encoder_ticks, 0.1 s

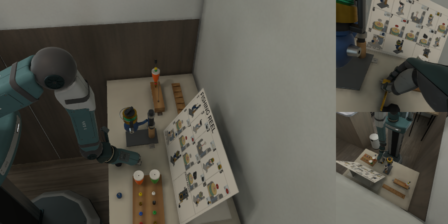R joints -8 58 125 -43 35, 508 96 16, 8 36 -93, 94 -33 -5, 8, tips 25 33 126, 21 60 126, 5 50 122. Torso joints 737. Base. Camera 556 -442 973, 11 63 -77, 99 -12 4
1956,2712,3472,1559,2444,8,25,33,126,21,60,126,5,50,122,737,0,0,2048

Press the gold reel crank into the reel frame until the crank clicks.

1956,2714,3471,1558,2444,0,23,54,116,20,44,120,5,50,122,737,0,0,2048
